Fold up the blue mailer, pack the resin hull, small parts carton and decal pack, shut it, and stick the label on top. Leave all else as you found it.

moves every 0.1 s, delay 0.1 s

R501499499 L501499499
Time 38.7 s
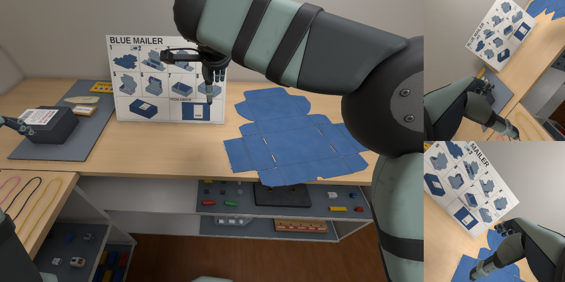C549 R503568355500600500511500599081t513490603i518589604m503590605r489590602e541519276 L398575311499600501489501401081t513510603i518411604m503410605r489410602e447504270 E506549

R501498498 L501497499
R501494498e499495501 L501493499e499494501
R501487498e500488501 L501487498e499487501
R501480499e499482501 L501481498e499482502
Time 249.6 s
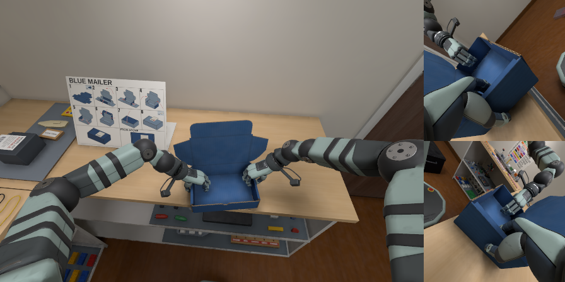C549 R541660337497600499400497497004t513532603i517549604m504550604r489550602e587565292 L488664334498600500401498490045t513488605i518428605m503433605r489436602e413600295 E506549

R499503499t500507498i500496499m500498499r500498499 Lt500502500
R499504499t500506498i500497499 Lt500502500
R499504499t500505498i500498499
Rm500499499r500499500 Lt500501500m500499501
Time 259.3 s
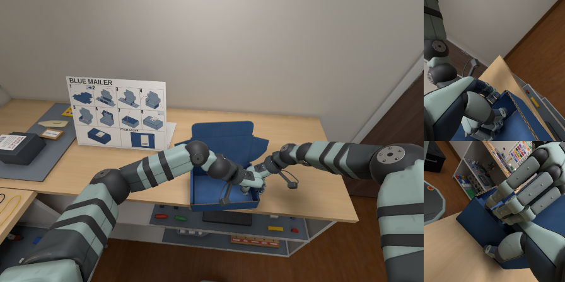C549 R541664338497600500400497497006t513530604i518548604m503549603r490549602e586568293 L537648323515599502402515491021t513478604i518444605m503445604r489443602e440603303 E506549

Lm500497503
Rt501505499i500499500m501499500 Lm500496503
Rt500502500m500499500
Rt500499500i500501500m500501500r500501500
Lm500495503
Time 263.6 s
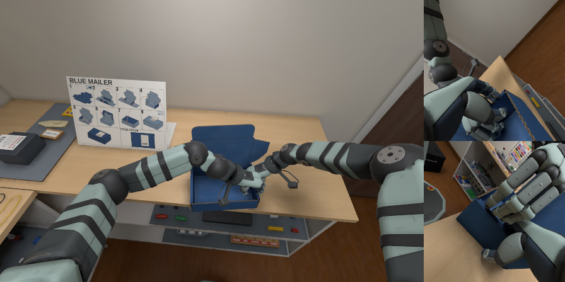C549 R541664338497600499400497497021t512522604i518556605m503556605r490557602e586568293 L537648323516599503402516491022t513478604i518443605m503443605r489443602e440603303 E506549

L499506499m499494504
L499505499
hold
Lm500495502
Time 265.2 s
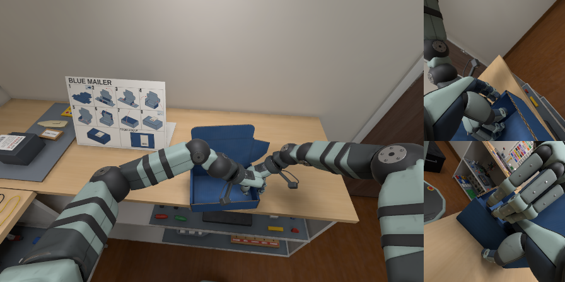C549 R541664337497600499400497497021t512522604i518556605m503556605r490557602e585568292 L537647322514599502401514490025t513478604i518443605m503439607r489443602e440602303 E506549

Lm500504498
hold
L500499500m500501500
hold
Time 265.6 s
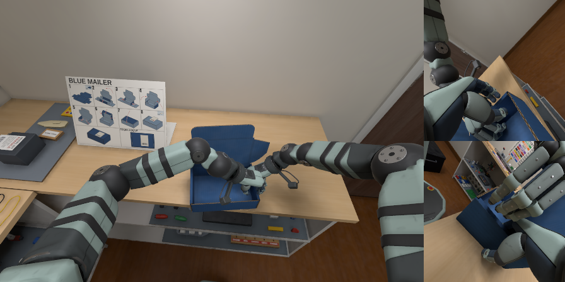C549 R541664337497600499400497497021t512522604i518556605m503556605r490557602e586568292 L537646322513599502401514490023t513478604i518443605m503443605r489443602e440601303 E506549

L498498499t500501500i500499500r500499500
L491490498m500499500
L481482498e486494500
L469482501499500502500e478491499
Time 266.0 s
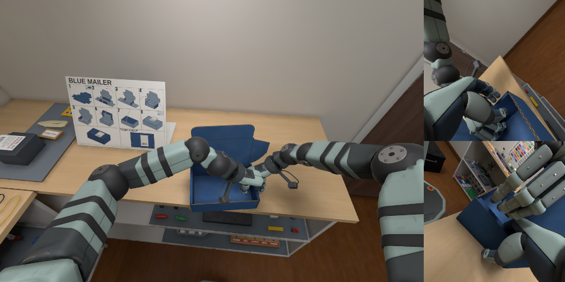C549 R541664337497600499400497497021t512522604i518556605m503556605r490557602e585568292 L535644322513599502401513491023t513479604i518443605m503443605r489443602e439600304 E506549

L459488505499500504500e473489498
R499500499 L455491508500501504500e470490496
R499499499 L453494508500501503500
R499496498 L454497507499501503500
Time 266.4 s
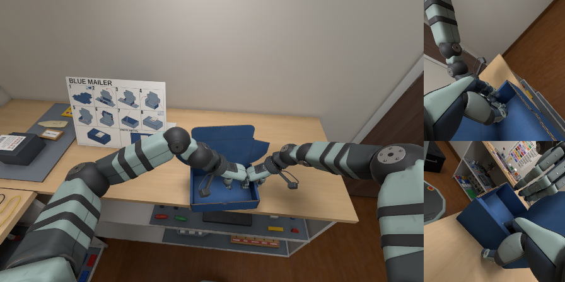C549 R541664337497600499400497497021t512522604i518556605m503556605r490557602e585568292 L520639324509600501401509491024t513479604i518442605m503442605r489442602e428597303 E506549

R500493498 L455500507
R500492497 L456502507500500501500e472496487
R500491497500501501500 L456504507500500501500e473498485
R499491497 L459505507e476497486
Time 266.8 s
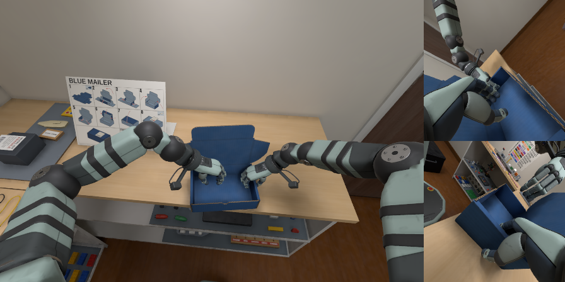C549 R541662337497600499400497497021t512522604i518556605m503556605r490557602e586566292 L501639328507600501401507491024t513479604i518442605m503442605r489442602e414593298 E506549

R500491498 L463508507500500501500e481498488
R500491498 L476512507
R500492498500500501500 L488516507
R500495498 L496512504
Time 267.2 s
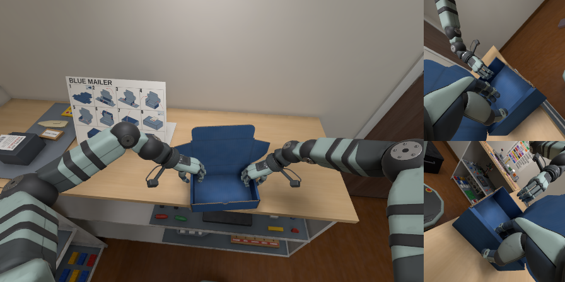C549 R541658336496600499400496498021t512522604i518556605m503556605r490557602e588564291 L486642332506600501401506492024t513479604i518442605m503442605r489442602e406593292 E506549

L500505501
hold
hold
hold
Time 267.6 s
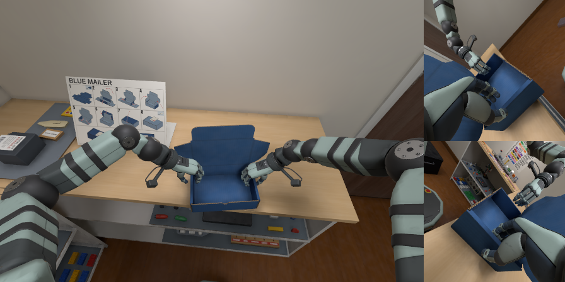C549 R540657336495600499400495498021t512522604i518556605m503556605r490557602e588563291 L485645333506600501401506492024t513479604i518442605m503442605r489442602e406593292 E506549

hold
R501499498
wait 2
R500499498
L500499499
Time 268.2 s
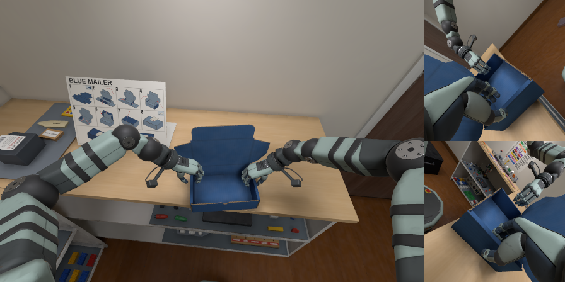C549 R541657336495600499400495498021t512522604i518556605m503556605r490557602e588563291 L485645333505600501401506491024t513479604i518442605m503442605r489442602e406593292 E506549

hold
L500505499
L500515498
R500499498 L500522498
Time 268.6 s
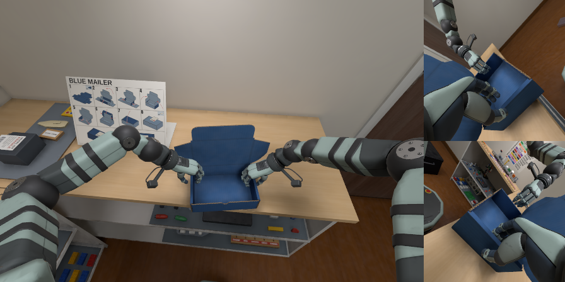C549 R541657335495600499400495498021t512522604i518556605m503556605r490557602e589563291 L485647333505600501401505492024t513479604i518442605m503442605r489442602e406594292 E506549

L500524499
L500519499
L500509499
L500502498
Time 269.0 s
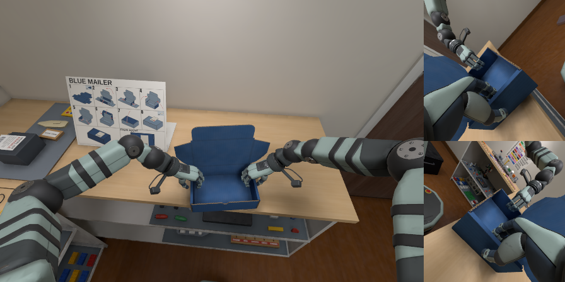C549 R541657335495600499400495498021t512522604i518556605m503556605r490557602e589562290 L485656333505600501401506492024t513479604i518442605m503442605r489442602e407597291 E506549

hold
hold
Rt500503500i500497500m500496500r500496500 Lt500497500i500503500m500503500r500504500
Rt500505500i500496500m500495500r500495500 Lt500495500i500504500m500505500r500506500
Ri500496500m500495500r500494500 Li500504500m500505500
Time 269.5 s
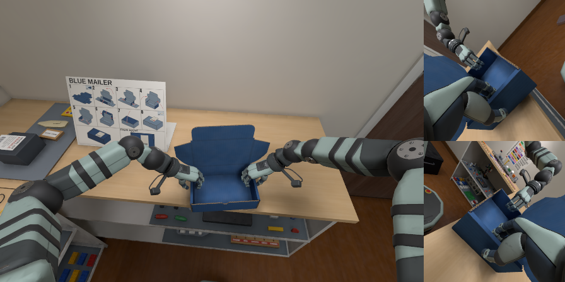C549 R540657335495600499400495498020t512523604i518556605m503556605r490557602e589562290 L485656333505600501401506491023t513479604i518443605m503443605r489443602e407597291 E506549

Rt500504500i500496500m500495500r500494500 Lt500496500i500504500m500505500r500506500
Rt500504500i500496500m500495500r500494500 Lt500496500i500504500m500505500r500506500
Rt500504500i500496500m500495500r500494500 Lt500496500i500504500m500505500r501506500
Rt500499500i500495500m500494500r500494500 Lt500496500i500505500m500505500
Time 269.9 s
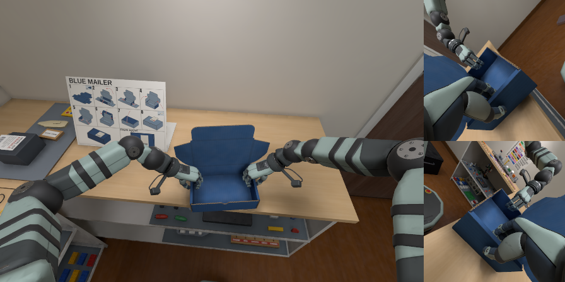C549 R541657335495600499400495498010t512528604i518551605m503549606r490549603e589562290 L485656333505600501401506491012t513473604i518448605m503449605r489450603e407597291 E506549

Rt500499500i500495500m500500499r500499499 Lt500501500i500505500m500505500r501501499
Ri500495500r500500499 Li500505500m500500499r500500499
Rt500502500m501499499r500499499 Lt500498500i500503500m500502499r500502499
R501500499t501508498i499497498m501495499 Lt500492498i500503498m500503498r500502499
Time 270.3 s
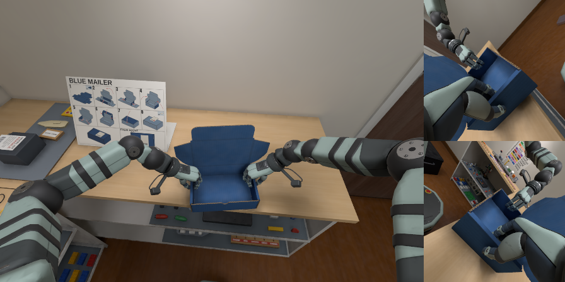C549 R540657335495600499400495498008t512526605i518547606m503548605r489548603e589562290 L485656333506600501401506492008t513473605i518453606m503452606r490451603e407597291 E506549

Rt501513496i499494497m501494499 Lt501487496i499505497m500505498
Rt502516495i499492496m500493498r501497499 Lt501484495i499508497m500506498r500503499
Rt502514495r501496498 Lt501486495i499508497
hold
hold
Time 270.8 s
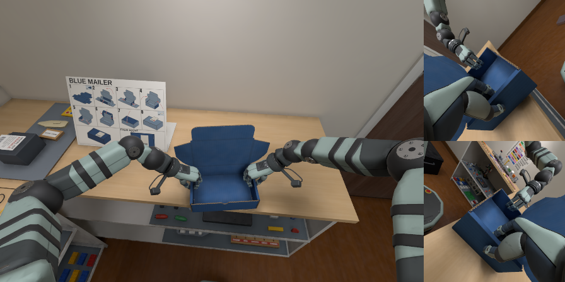C549 R540657335495600499400495498005t512529604i518546605m503546606r490547602e589562291 L485656333506600501401506492005t512470604i517453605m503453606r489452602e407597291 E506549

R501493499500501500500r500498499 L500491501
R501487500e504495497 L500484504500501500500e505496506
R501485504501504500500 L501484513500504500500
R502488507500506500500 L502489524500507500500
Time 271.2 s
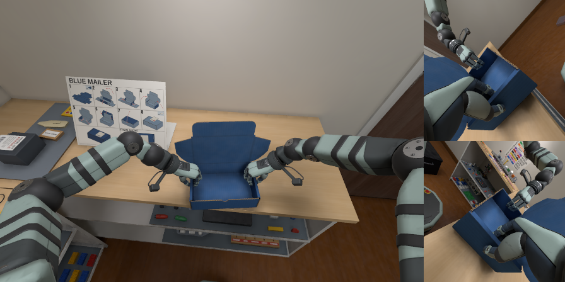C549 R541654336495600499400495499005t512529604i518546605m503546606r489547602e590561290 L485652334506600500400506493005t512470604i517453605m503452606r489452603e407596292 E506549

R502491514500509500500 L503493533500509500500
R503495517500511500500 L503496534500509500500
R502497511500508500500 L501497522500506500500
Rt501514495m501493496 L500497507
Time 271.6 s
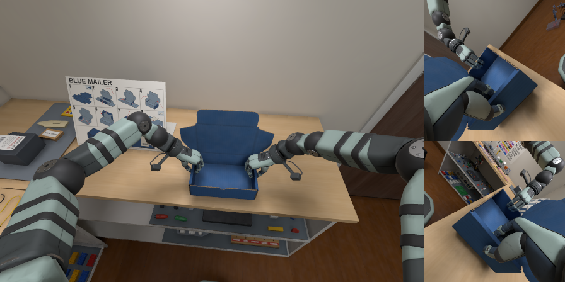C549 R541651342495600500401495512005t513528604i518546605m503546606r489547602e590560289 L486650347506600499400506506005t512471604i517453605m503453606r489452603e418590300 E506549

L499498498501500501500
hold
hold
hold
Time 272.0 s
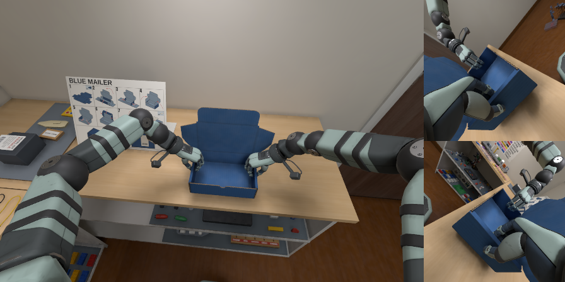C549 R541651342495600500401495513005t512529604i518546605m504546606r489547602e591560289 L486649348505600500400505507005t512471604i517453605m503453606r489452603e421589302 E506549

Li500507498m501506497r501504498 B500504498
B499512494
R499499498 B498522489
Ri499494498 B497531485
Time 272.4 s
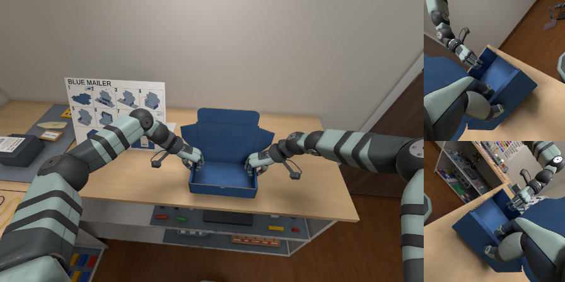C549 R541651342495600500401495513005t512529604i518546605m504546606r489547602e589560289 L485649348505600500400505507005t512471604i517453605m503453606r490452602e420589302 E506549

B497539482
B496546478
B496552475
B496557472
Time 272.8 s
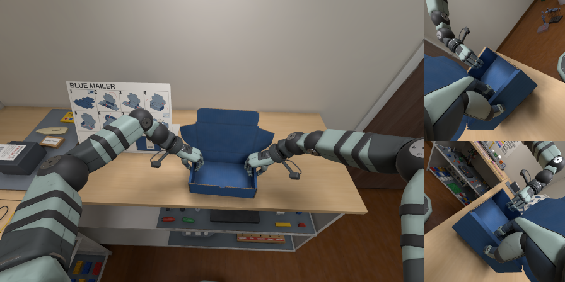C549 R541651342495600500401495513005t512529604i517546605m504546606r489547602e592560290 L486649348505600500400505507005t512471604i518453605m503453606r490452602e422589301 E506549

B496562470
B496565469
B496568468
B495569467
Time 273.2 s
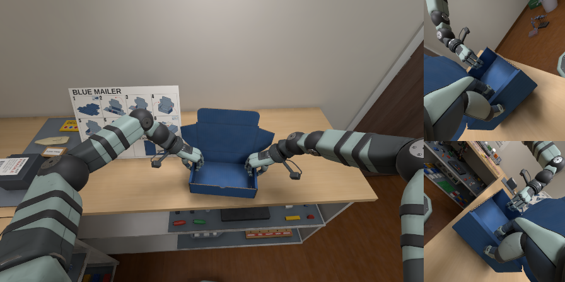C549 R541651342495600500401495513005t512529604i517546605m504546606r489547602e593560290 L486649348505600500400505507005t512471604i518453605m503453606r490452602e423589301 E506549

B495569467
Rm500492496 B495566468
B496563470
B496558472
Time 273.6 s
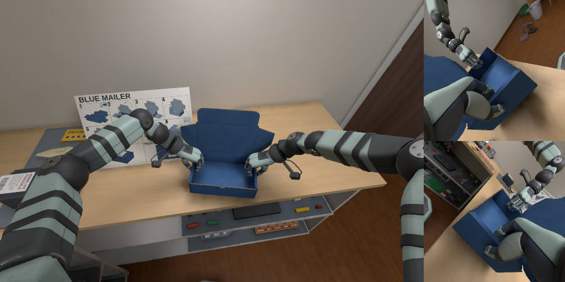C549 R542651342496600500401496513005t512529604i517546605m503546606r489547602e594560290 L486649348505600500400505507005t512471604i518453605m503453606r490452602e424589301 E506549

B496553474
B497547477
B497540481
B497533484
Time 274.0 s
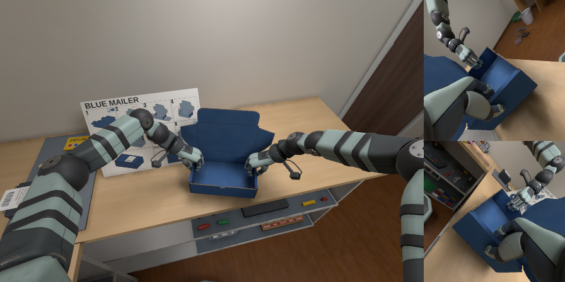C549 R542651342496600500401496513005t512529604i517546605m503546606r489547602e593560290 L486650348505600500400505507005t512471604i518453605m503453606r490452602e423589302 E506549

Li500506497m500507496r500503499 B498524488
B499515492
B499507497
hold
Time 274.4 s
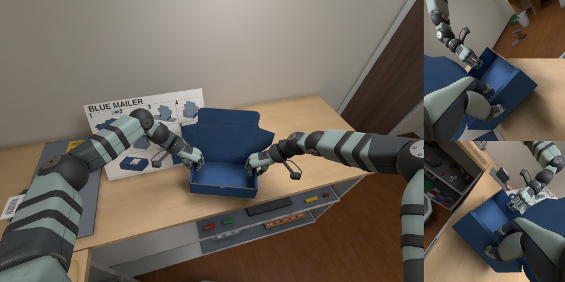C549 R542651342496600500401496513005t512529604i517546605m503546606r489547602e592560289 L487650348505600500400505507005t512471604i518453605m503453605r489452602e422589302 E506549

hold
hold
hold
hold
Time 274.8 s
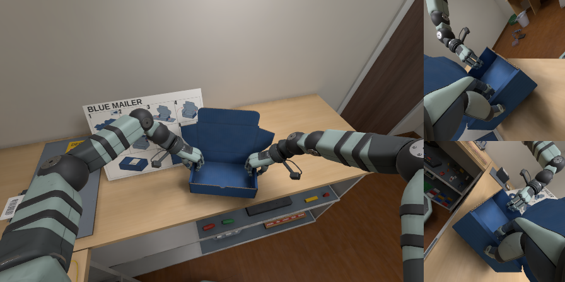C549 R541651342495600500401495513005t512529604i517546605m503546606r489547602e590560289 L486649348505600500400505507005t512471604i518453605m502453605r489452602e420589302 E506549

R501506499 L501506499500500500500
R504512499500501500500 L504513499
R506516499 L506516500500501500500
R505514499501502501500 L505514500
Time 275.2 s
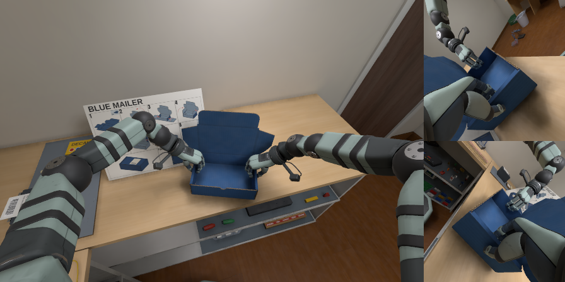C549 R542654342495600500401495514005t512529604i517546605m503546606r489547602e590562289 L487653348505600500400505507005t512471604i518453605m502453605r489452602e422590302 E506549

R503509498 L502509499
hold
R501501498500500499500 L500501498
hold
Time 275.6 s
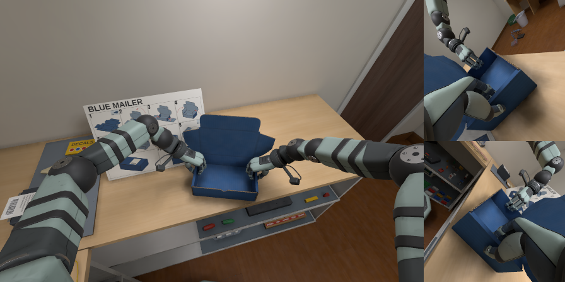C549 R543657342495600501401494515005t512529604i517546605m503546605r489547602e591565290 L488656349505600500400505508005t512471604i518454605m503453605r489452602e424591303 E506549

Rt501510497i500495498m500493497r500499500 L500501498500500500500t502490497i499504499m501505498
R501500499t500503499i500498499m500498499 Lt501496499i500501499m500502499r500501500
Rt500499500i500501500m500501500r500501500 Lt500501500i500499500m500499500r500499500
hold
Rt500499500i500501500m500501500r500501500 Lt500501500i500499500m500499500r500499500
R500500499t500499500i500501500r500501500 Li500499500m500499500r500499500
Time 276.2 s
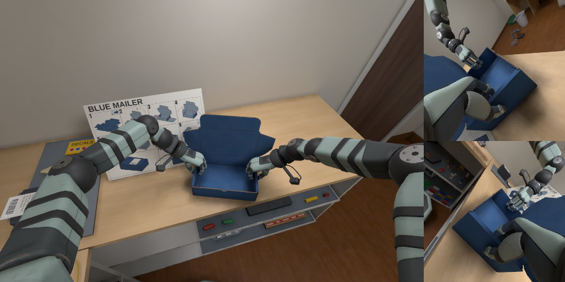C549 R543657342495600501401495515008t512527604i517547605m503548606r489548602e591565290 L488656349505600500400505508008t512473604i518452605m503452605r489451602e424591303 E506549

Rt500497500i500503500m500503500r500503500 Lt500503500i500497500m500497500r500497500
Rt500494500i500509499m501509499r500508500 Lt500507500i500493500m500491500r500492500
Rt501495500i500508500m501510499 L500499499t500506500i500493500
Rt501497500m500506499 Lt500503500m501495500
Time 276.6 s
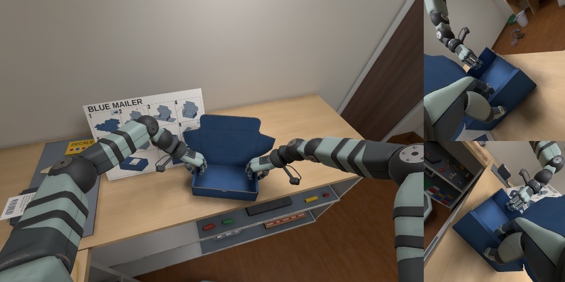C549 R543658342495600501401495515014t512524604i517551605m503551606r489552602e590565290 L488657348505600500400505508014t512475605i518449605m502448605r489448602e424592303 E506549

Rm500502500
Rm500499500
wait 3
L500499498
Rt500501500
hold
hold
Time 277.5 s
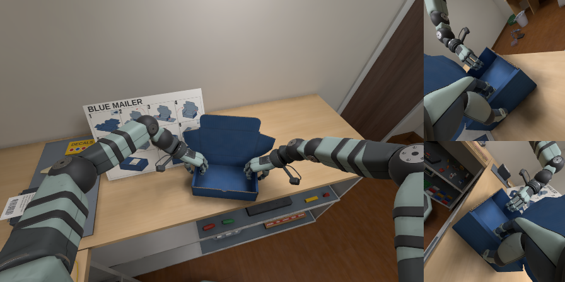C549 R543658342495600501401495515022t512522604i517557605m504557605r489557602e590565290 L488657348505600500400505508022t512478605i518444605m503443605r489443602e424591303 E506549

R500487499
R501475499
R502472497 L500499498
R503477495500500499500
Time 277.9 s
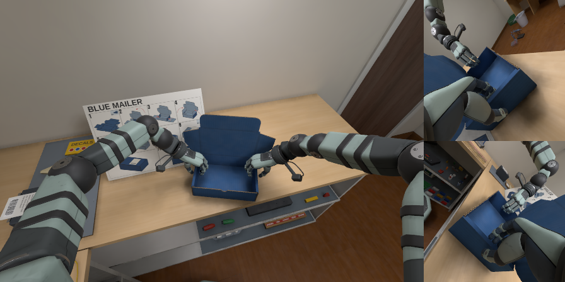C549 R544651342495600501401495515022t513522604i517557605m504557605r489557602e591561288 L488657348505600500400505508022t512478605i518444605m503443605r489443602e424591303 E506549

R507485493499500497500
R510492491499500495500
R507497493
hold
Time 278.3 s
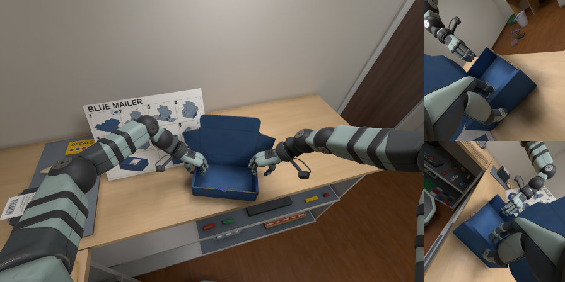C549 R547646339500600500401500515022t513522604i517557605m504557605r489557602e593554286 L488657348505600500400505508022t512478605i518444605m503443605r489443602e424592303 E506549

hold
hold
R500504498
R501508498
R502508498
